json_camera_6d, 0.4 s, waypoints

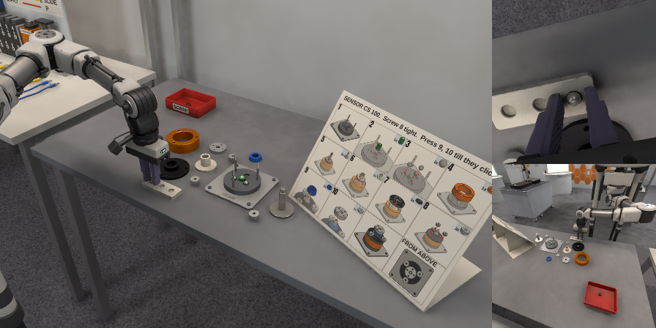R -251 38 1127, 0 82 57, -84 -31 45, 22. Base. Camera 693, 0 -82 -57
{"arm": {"position": [-0.251, 0.038, 1.127], "rotation": [-0.549, 0.474, -0.688, -0.836, -0.314, 0.450], "gripper": 0.022}, "base": [0.000, 0.000, 0.000]}

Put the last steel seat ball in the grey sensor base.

{"arm": {"position": [-0.251, 0.039, 1.127], "rotation": [-0.549, 0.474, -0.689, -0.836, -0.313, 0.451], "gripper": 0.008}, "base": [0.000, 0.000, 0.000]}
